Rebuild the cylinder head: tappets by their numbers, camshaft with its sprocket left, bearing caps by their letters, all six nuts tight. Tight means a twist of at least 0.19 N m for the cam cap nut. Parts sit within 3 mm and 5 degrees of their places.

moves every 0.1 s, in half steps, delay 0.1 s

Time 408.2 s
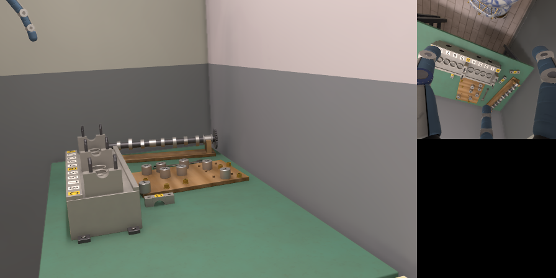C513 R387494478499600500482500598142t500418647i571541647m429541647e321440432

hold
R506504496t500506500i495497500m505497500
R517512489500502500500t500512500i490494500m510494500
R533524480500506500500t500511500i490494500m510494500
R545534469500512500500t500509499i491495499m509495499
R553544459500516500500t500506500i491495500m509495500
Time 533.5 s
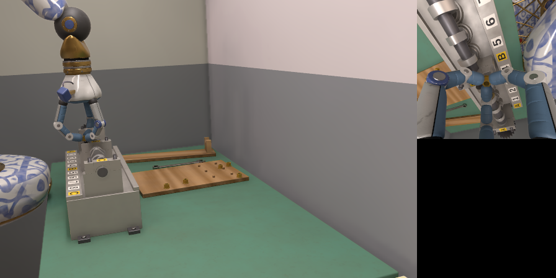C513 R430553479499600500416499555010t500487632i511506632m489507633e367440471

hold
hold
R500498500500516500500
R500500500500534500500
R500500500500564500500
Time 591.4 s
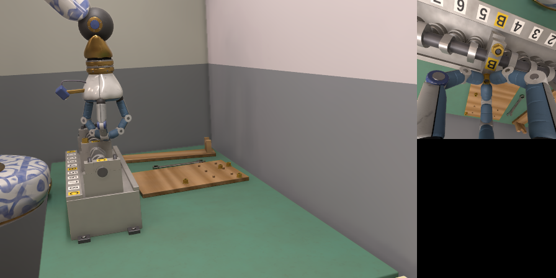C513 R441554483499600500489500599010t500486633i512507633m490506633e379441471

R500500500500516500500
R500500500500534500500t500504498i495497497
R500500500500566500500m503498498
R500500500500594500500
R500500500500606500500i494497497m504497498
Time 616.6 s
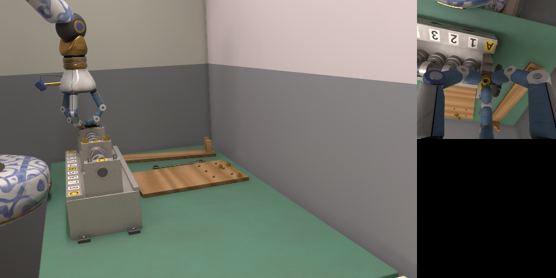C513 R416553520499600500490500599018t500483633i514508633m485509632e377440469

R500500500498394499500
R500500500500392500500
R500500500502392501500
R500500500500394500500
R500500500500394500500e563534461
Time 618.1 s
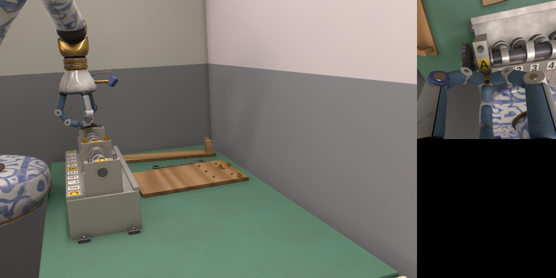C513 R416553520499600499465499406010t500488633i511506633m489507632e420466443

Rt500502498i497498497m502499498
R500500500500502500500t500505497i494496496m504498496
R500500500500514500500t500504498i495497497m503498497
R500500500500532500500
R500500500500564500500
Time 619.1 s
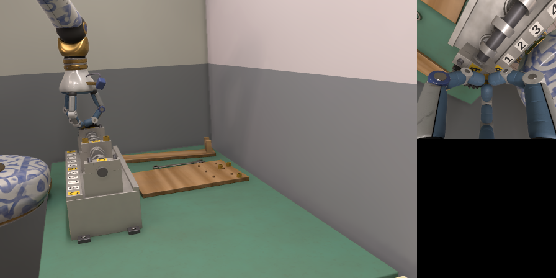C513 R416553520499600499406499467008t500489632i510506632m490506632e406453449

R500500500500608500500
R500500500500608500500
R500500500500610500500e427470548
R500500500500608500500
R500500500500608500500
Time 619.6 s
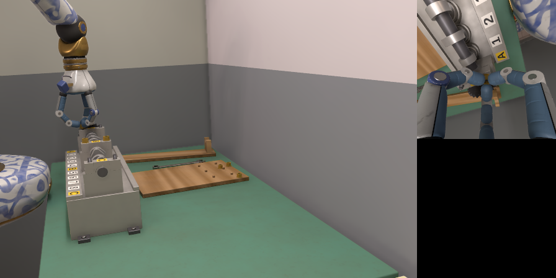C513 R416553520499600499425500566008t500489632i510506632m490506632e387443461

R500500500500610500500
R500500500500610500500
R500500500500608500500
R500500500500608500500
R500500500500608500500
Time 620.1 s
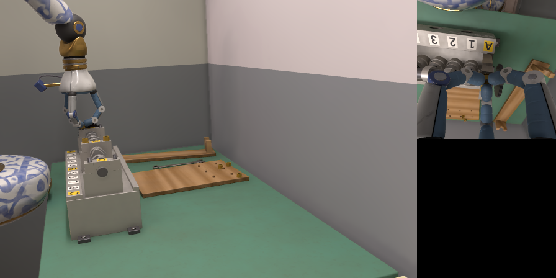C513 R416553520500600499519501598008t500488632i510505632m490506632e375440472

R500500500500608500500
R500500500502610501500
R500498500502610501500
R500498500500610500500
R500500500500610500500
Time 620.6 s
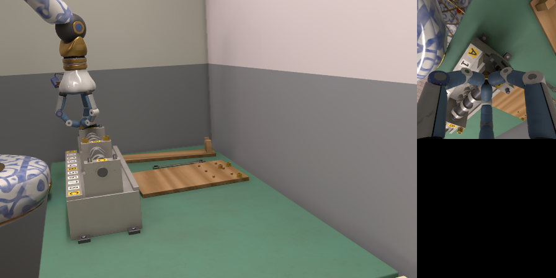C513 R416553520500600500594501533007t500488632i510505632m490506632e374440472

R500500500500610500500
R500500500500610500500
R500500500500610500500
R500500500500608500500
R500500500500610500500
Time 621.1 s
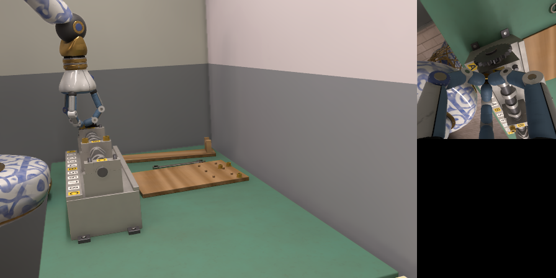C513 R416553520500600499576500435007t500489632i510506632m490506632e373440473

R500500500501610498500t500503498i496497497m504497498
R500500500501608498500t500504498i495496496m504496497
R500500500500608500500m505496497
R500500500500606500500t500503498i496497497m504497497
R500500500500574500500t500501499i498499499m502499499
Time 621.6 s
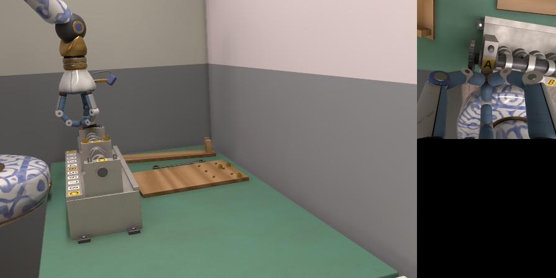C513 R416553520500600499483499401007t500489632i510505632m490506632e373440473

R500500500500534500500t500499500i501500500m499500500
R500500500500498500500t500498500i501501500m499501500
R500498500500472500500t500498500i502501500m498501500e496500501
R500498500500438500500t500497500i503502500m497502500
R500498500500408500500t500496500i504502500
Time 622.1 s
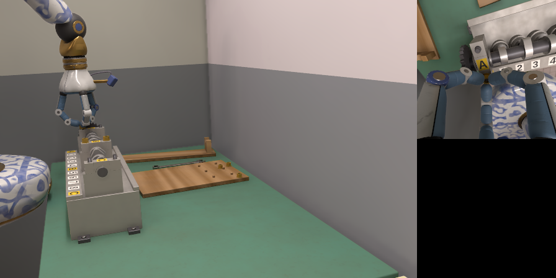C513 R416553520500600499459499409010t500487632i511506632m489506632e372440473

R500498500500396500500m498501500
R500500500500392500500
R500500500500394500500
R500500500500392500500
R500500500500392500500e499500502
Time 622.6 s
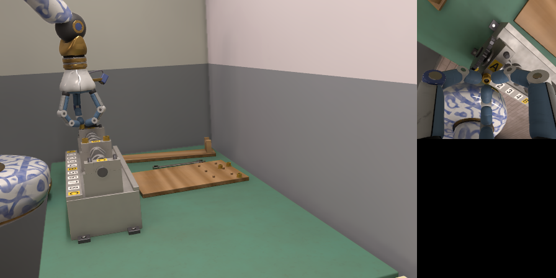C513 R416553520500600499551499414017t500483632i515508632m486508632e373440472

R500500500500392500500
R500500500500394500500
R501500498500392500500
R501500498500392500500e500500500
R500500500498392499500
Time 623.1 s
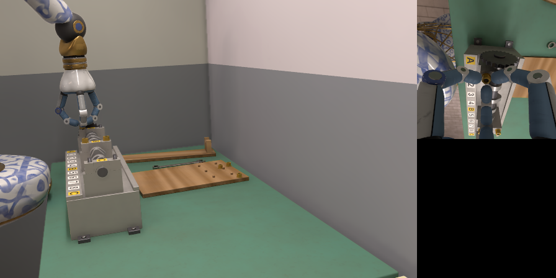C513 R416553520500600500600500499017t500483632i515508632m486508632e374440471

R500500500498392499500
R500498500499392502500
R500498500499394502500
R498500499500394500500
R500500500500392500500e546508461
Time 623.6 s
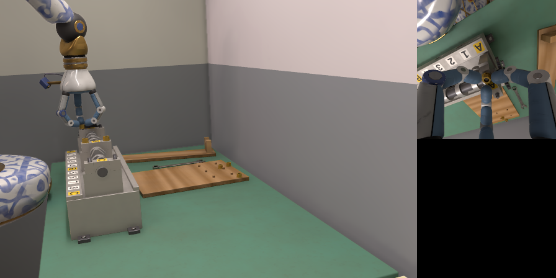C513 R416552520499600499553501585017t500483632i515508632m486508632e376440470

R500500500500392500500
R499500502500392500500
R500500500500392500500
R501500498500394500500
R500498500500394500500
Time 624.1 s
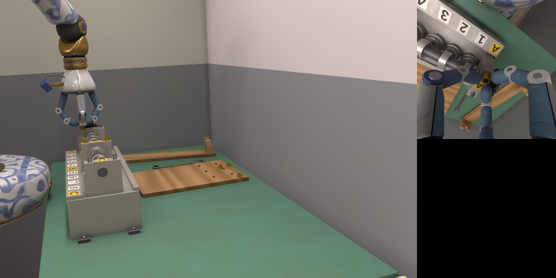C513 R416553520499600499454500589017t500483632i515508632m486508632e392445457

R500498500500394500500e562538465
R500500500500394500500
R500500500500394500500
R500500500502394501500
R500500500502392501500
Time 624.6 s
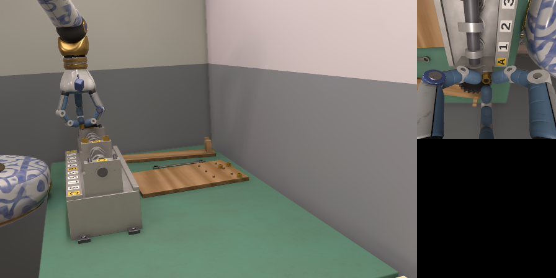C513 R416552520499600499400499508017t500483632i515508632m486508632e410457447

R500500500501392498500
R500502500501394498500
R498502499500396500500t500502500i498499500m501499500
R500502500500420500500t500505500i496498500m504498500
R500502500500450500500i496498500
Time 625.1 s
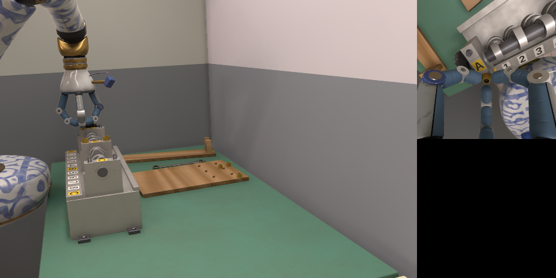C513 R416553520500600499441499419017t500484632i514508632m486508632e426472441

R498500499500476500500t500504500i496498500m504498500
Rt500504500i496498500m504498500
Rt500499500i496498500m499500500
R500500500t500501499i498499498m502499498
R500502500500502500500t500503497i496498496m504498496
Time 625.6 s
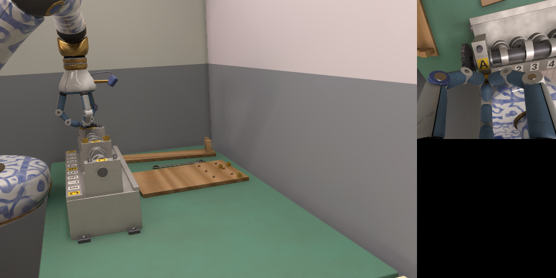C513 R416553520500600499462499408008t500487633i510506633m489506633e428476441

R499500502500514500500
R500500500500532500500t500503498m504498498
R500500500500562500500
R500500500498592499500
R500500500498606499500i495497497m504497498
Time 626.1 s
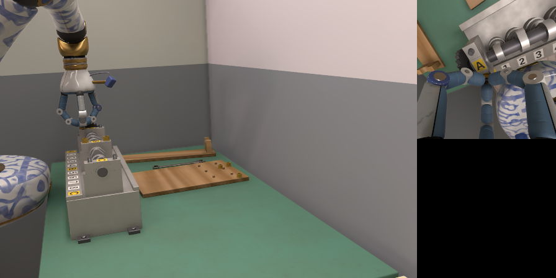C513 R416553520500600499432499427007t500489632i510506632m490506632e425472442

R500500500500608500500t500503498i494497496m505497497
R500500500500610500500m505496497
R500500500500608500500
R500500500500608500500t500504498
R500500500500608500500
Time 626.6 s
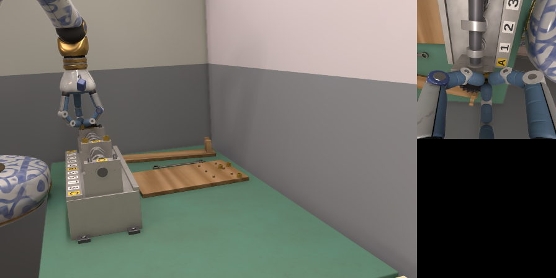C513 R416553520499600499402500521007t500488632i510505632m490505632e410456447

R500500500498610499500
R500500500500608500500e427458544
R500500500500608500500
R500500500500608500500
R500500500500608500500
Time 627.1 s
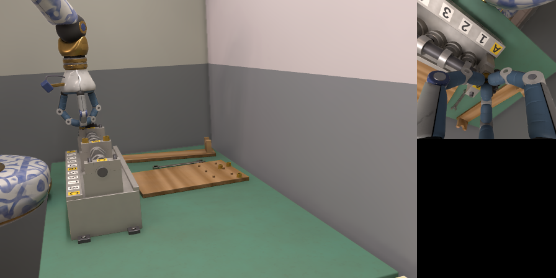C513 R416553520499600499469501595007t500488632i510505632m490505632e391445458

R500500500500608500500
R500500500500608500500
R500500500500608500500
R500502500500606500500
R500502500500608500500
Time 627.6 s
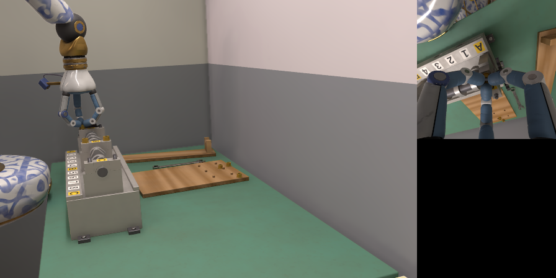C513 R416553520499600499566501575007t500488632i510505632m490505632e376440470

R498500499500608500500
R498500499500608500500
R500500500500608500500
R500500500500608500500
R500500500500608500500
